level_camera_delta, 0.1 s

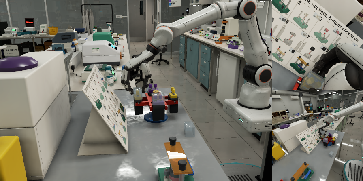R -4 369 1133, 1 100 -1, -100 1 -5, 34, tips 21 37 176, 34 92 178, 9 93 177, -14 60 80, -31 60 72. Base. Camera 1374, -1 31 95, 100 2 0

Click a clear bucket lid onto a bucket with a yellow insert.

R502513501500500499485t504540486i497479493m499481492r500500500l501500500 B500500500
